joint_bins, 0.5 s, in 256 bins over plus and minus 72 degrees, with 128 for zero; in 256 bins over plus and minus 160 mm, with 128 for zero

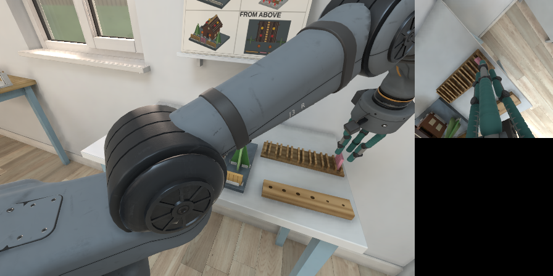R joints 46 -4 59 51 -5 67 -66, 624 -446 897, 29 0 -96, -1 -100 0, 27. Torso joints 733. Base. Camera 48 -207 1248, 77 29 -56, 36 -93 1

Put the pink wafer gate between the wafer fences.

127 128 135 124 130 123 129 53 128 128 128 128
